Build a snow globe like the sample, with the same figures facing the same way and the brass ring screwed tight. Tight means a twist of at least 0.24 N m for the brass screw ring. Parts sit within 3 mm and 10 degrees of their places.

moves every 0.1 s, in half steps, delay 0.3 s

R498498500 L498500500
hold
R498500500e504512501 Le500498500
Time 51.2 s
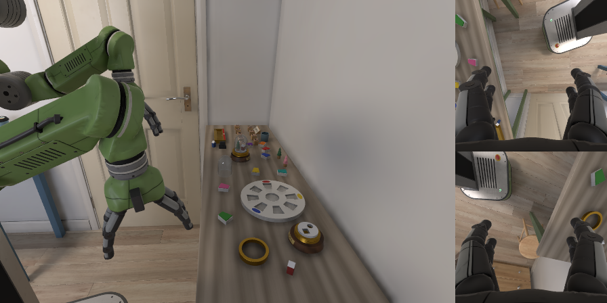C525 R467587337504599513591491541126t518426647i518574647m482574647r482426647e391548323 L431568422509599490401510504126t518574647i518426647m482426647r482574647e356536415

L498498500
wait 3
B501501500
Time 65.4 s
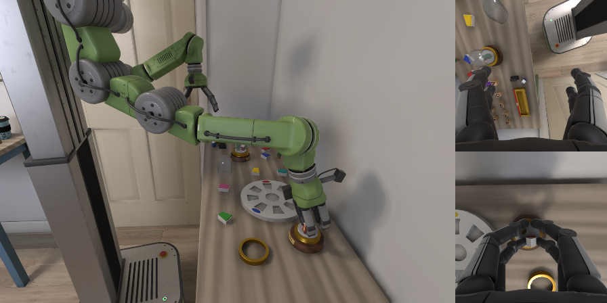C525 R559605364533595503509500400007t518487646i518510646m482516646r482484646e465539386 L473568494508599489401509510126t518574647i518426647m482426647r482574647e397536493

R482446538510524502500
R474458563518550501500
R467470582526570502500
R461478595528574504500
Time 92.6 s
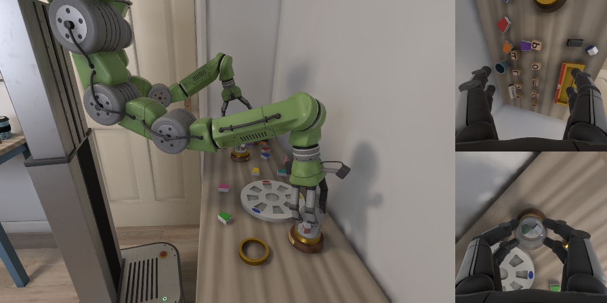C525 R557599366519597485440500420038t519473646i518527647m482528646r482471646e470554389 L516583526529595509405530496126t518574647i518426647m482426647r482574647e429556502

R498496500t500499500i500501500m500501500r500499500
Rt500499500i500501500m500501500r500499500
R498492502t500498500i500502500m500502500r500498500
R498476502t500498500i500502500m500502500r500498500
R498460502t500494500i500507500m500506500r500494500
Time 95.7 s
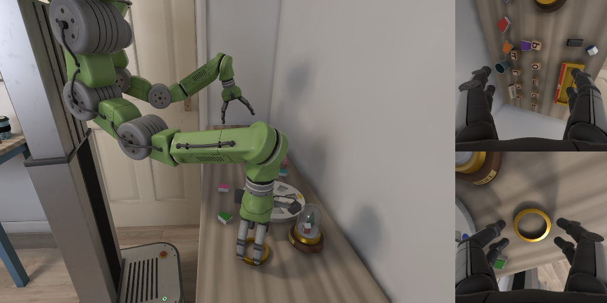C525 R522611356500600500469500405083t518451646i518550647m482550646r482451647e451557386 L516584526529595509405530496126t518574647i518426647m482426647r482574647e430556502

R498522500i500498500m500498500r500502500
R498512500t500504500i500492500m500492500r500508500
Rt500498500i500499500m500498500r500501500
Rt500499500m500501500r500499500
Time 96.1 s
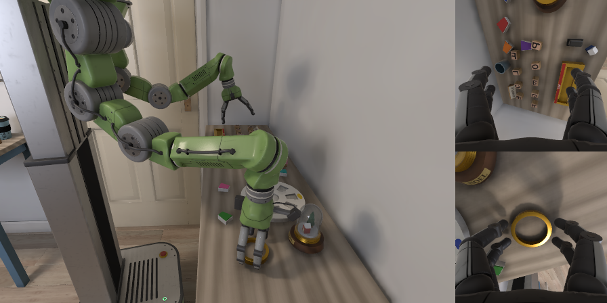C525 R522616355500600500469500405076t518455646i518547647m482546646r482454647e451559386 L516583526529595509405530496126t518574647i518426647m482426647r482574647e430556502

Rt500498500
hold
hold
Rt500503500i500497500m500497500r500503500
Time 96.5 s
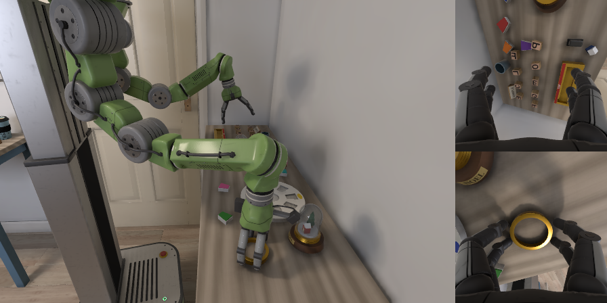C525 R522617355500600500469500405075t518454646i518545647m482545646r482455647e451559386 L516583526529595509405530496126t518574647i518426647m482426647r482574647e430556502

Rt500505500i500495500m500495500r500505500
Rt500505500m500495500r500505500
Rt500505500i500495500m500495500r500505500
Rt500505500i500495500m500495500r500505500
Rt500505500i500495500m500495500r500505500
Rt501500500i500495500m500500501r500501500
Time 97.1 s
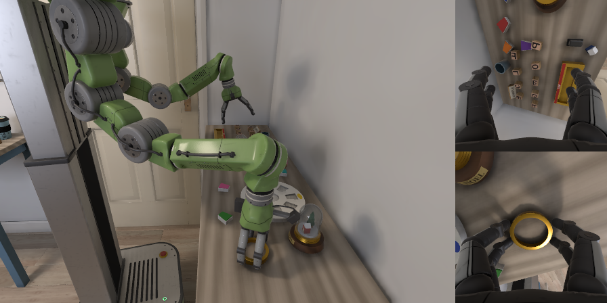C525 R522617355500600500469500405066t518459646i518541647m482541646r482459647e451559386 L516583526529595509405530496126t518574647i518426647m482426647r482574647e430556502

Rt500512498i500482497m500482497r500518497
Rt500526493i500464489m500463489r500536489
R498500502t500537488i500451479m500450479r500550479
Rt500535488
Rr500548480
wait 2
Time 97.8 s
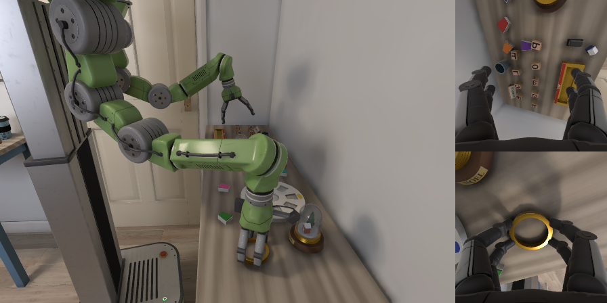C525 R522617355500600500469500405057t519464646i518536646m482537646r482463646e451559386 L516583526529595509405530496126t518574647i518426647m482426647r482574647e430556502

R498480500
R498460500
R498446500
R498442502
R498438502
R498438502
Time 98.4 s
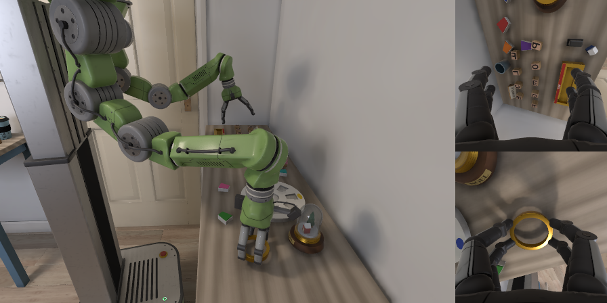C525 R522613355500600500469500405056t520464646i518537646m482537646r482464646e451558386 L516583526529595509405530496126t518574647i518426647m482426647r482574647e430556502

R498434500500496500500
R500428500500494500500
R502416502500492500500
R509410505500490502500
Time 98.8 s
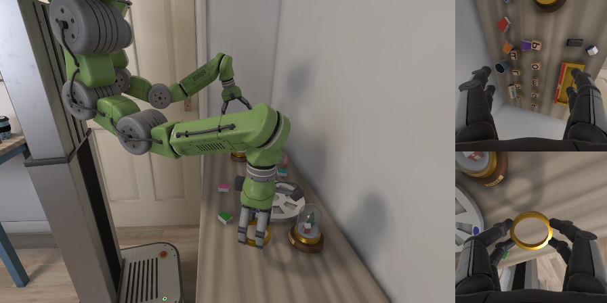C525 R522599355500600500469500405056t520464646i518537646m482537646r482464646e452551386 L516583526529595509405530496126t518574647i518426647m482426647r482574647e430556502

R534418513500486502500
R563438522502484500500
R582464529502486500500e570448495 Le502502500
R592484531500488500500e571452499 Le502504500
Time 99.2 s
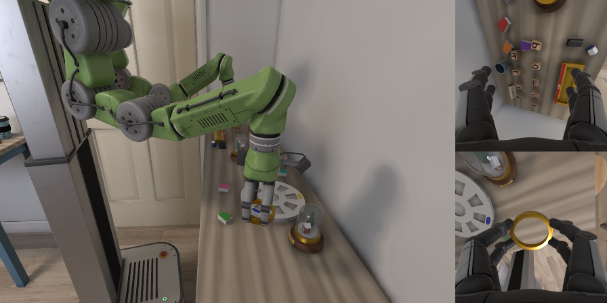C525 R524581356500600500476500403056t520464646i518537646m482537646r482464646e457540385 L516583526530595509405530496126t518574647i518426647m482426647r482574647e430556502

R594502533500486498500
R588514532500486498500
R573532526498488498500e558492505 Le502502500
R553546521499488496500i501452480m501452480r501547480
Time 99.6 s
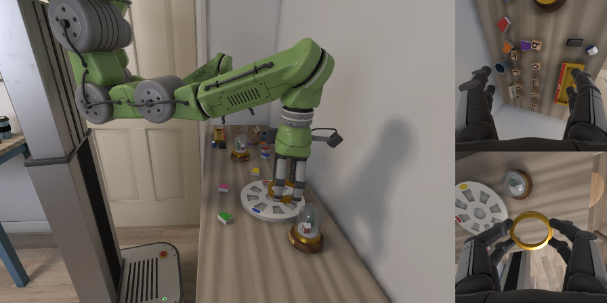C525 R542575361499600500486500401056t520464646i518537646m482537646r482464646e473530384 L516584526530595509405530496126t518574647i518426647m482426647r482574647e430557502

R528548513501490496500i501452480m501452480r501547480
R509540505501494496500i501452480m501452480r501547480
R500524500i502452480m502452480r502547481
Ri502452480m502452480r502547481
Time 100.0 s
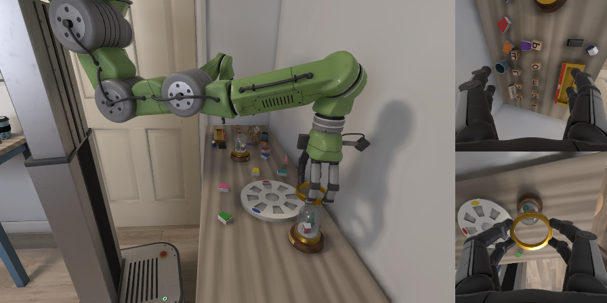C525 R557583366499600500496500400056t520464646i518537646m482537646r482464646e483530384 L516584526529595509405530495126t518574647i518426647m482426647r482574647e430557502

Ri502452480m502452480r502547480
R498498502i502452480m502452480r502547480
Ri502452480m502452480r502547480
Rt498533489i502452480m502452480r502547481
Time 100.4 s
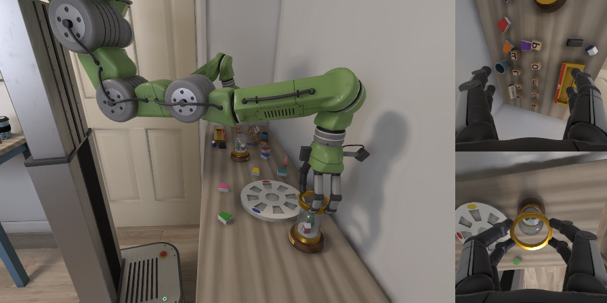C525 R557587366500600500498500400056t520464646i518537646m482537646r482464646e482532384 L516583526530595509405530496126t518574647i518426647m482426647r482574647e430557502

Ri502452480m502452480r502547481
Ri502452480m502452480r502547480
Ri502452480m502452480r502547480
Ri502452480m502452480r502547481
Ri502452480m502452480r502547481
R498508502i502452480m502452480r502547481
R498520502i502452480m502452480r502547481
R496530501i502452480m502452480r502547481
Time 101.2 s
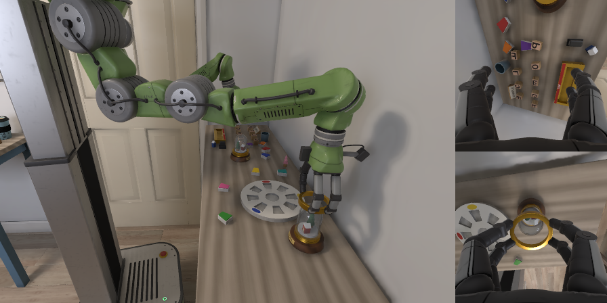C525 R557587366500600500498500400057t519464646i518537646m482537646r482464646e482532384 L516583526529595509405530496126t518574647i518426647m482426647r482574647e430557502

R496534501i502452480m502452480r502547481
R498532500i502452480m502452480r502547481
R498524500i502452480m502452480r502547481
R496512501i502452480m502452480r502547481
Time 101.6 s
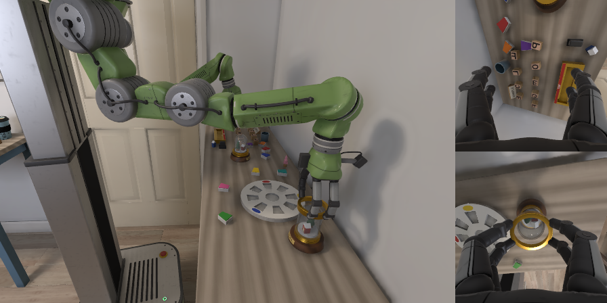C525 R557592366500600500498500400057t519464646i518537646m482537646r482464646e482534384 L516584526529595509405530496126t518574647i518426647m482426647r482574647e430557502

Ri502452480m502452480r502547481
Ri502452480m502452480r502547481
Ri502452480m502452480r502547481
Ri502452480m502452480r502547481
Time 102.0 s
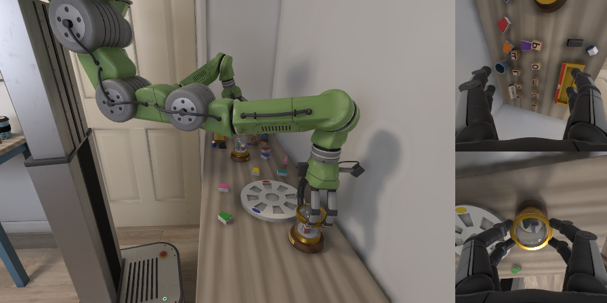C525 R557597366500600500498500400057t519464646i518537646m482537646r482464646e482537384 L516583526529595509405530496126t518574647i518426647m482426647r482574647e430557502

Ri502452480m502452480r502547481
Ri502452480m502452480r502547481
Ri502452480m502452480r502547481
Ri502452480m502452480r502547481
R498500502i502452480m502452480r502547481
R500504502i502452480m502452480r502547481
R500506502i502452480m502452480r502547481
R498508502i502452480m502452480r502547481
R496508499i502452480m502452480r502547481
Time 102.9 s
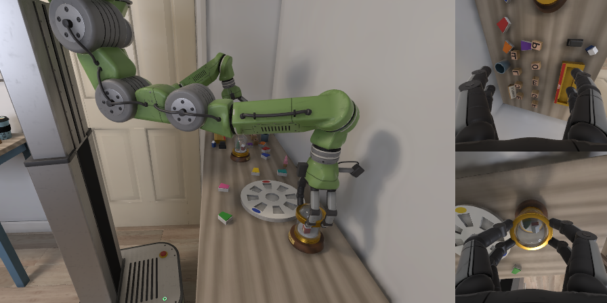C525 R558598366500600500498500400057t519464646i518537646m482537646r482464646e482537384 L516583526529595509405530496126t518574647i518426647m482426647r482574647e430557502

R496508499i502452480m502452480r502547481
R498508502i502452480m502452480r502547481
R498508502i502452480m502452480r502547481
R498508502i503452480m502452480r503547481
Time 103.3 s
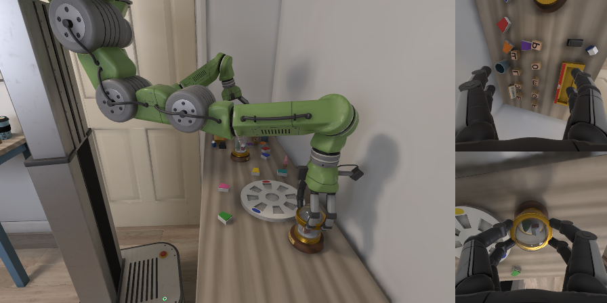C525 R558600366500600500498500400057t519464646i518537646m482537646r482464646e482538384 L516583526529595509405530496126t518574647i518426647m482426647r482574647e430557502

R498508502i503452480m503452480r503547481
R498506502i503452480m503452480r503547481
R496506499i503452480m503452480r503547481
R496508499i503452480m503452480r503547481
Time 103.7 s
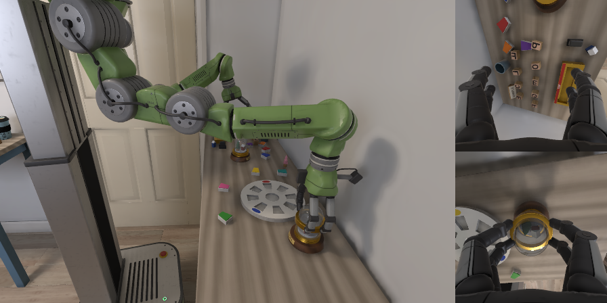C525 R558602366500600500498500400057t519464646i518537646m482537646r482464646e482539384 L516583526529595509405530496126t518574647i518426647m482426647r482574647e430557502

R496510501i503452480m503452480r503547481
R498508502i503452480m503452480r503547481
R498508502i503452480m503452480r503547481
R498506502i503452480m503452480r503547481
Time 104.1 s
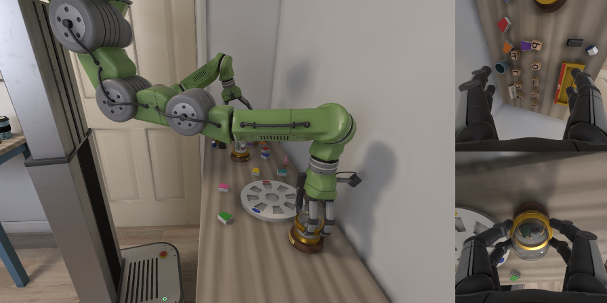C525 R558604366500600500498500400057t519464646i518537646m482537646r482464646e482540384 L516583526529595509405530496126t518574647i518426647m482426647r482574647e430557502

R498508502i503452480m503452480r503547481
R498508502i503452480m503452480r503547481
R496508499i503452480m503452480r503547481
R498506500i503452480m503452480r503547481
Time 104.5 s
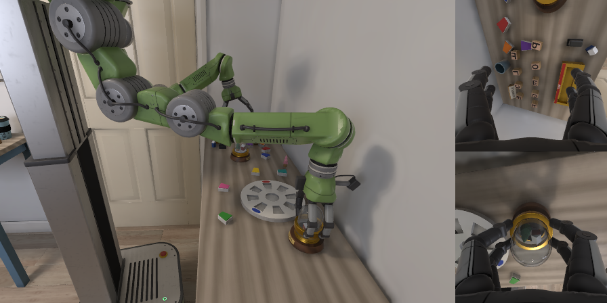C525 R558606366500600500498500400057t519464646i518537646m482537646r482464646e482541384 L516583526529595509405530496126t518574647i518426647m482426647r482574647e430557502

R498506502i503452480m503452480r503547481
R498504502i503452480m503452480r503547481
Ri503452480m503452479r503547480
Ri503452480m503452480r503547481
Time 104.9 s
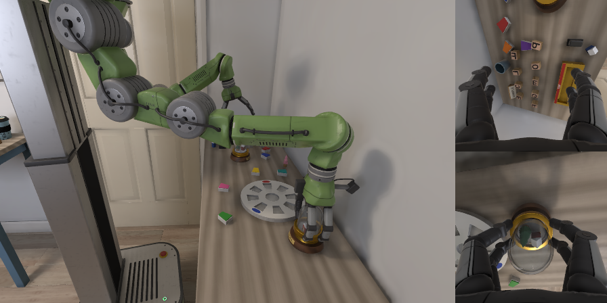C525 R558609366500600500498500400057t519464646i518537646m482537646r482464646e482541384 L516583526529595509405530496126t518574647i518426647m482426647r482574647e430557502

Ri503452480m503452479r503547480
Ri503452480m503452480r503547481
Ri503452480m503452480r503547481
R496504501i503452480m503452480r503547481
R496510501500502500500i503452480m503452479r503547480
R496514501500516500500i503452480m503452479r503547480
R496514501500534500500i503452480m503452480r503547481
R498514502500566502500i503452480m503452480r503547481
